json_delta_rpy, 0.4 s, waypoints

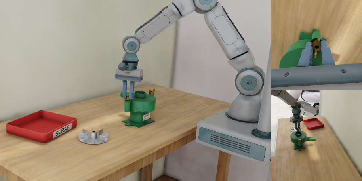R 482 283 143, 0 0 -100, 92 40 0, 17. Base. Camera -473 1437 574, 60 -76 -26, -77 -63 6

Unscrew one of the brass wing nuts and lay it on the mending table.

{"arm": {"position": {"x": 0.2, "y": -1.0, "z": 2.0}, "rotation": {"roll": 0.0, "pitch": -0.1, "yaw": 23.9}, "grip": 0.00}}
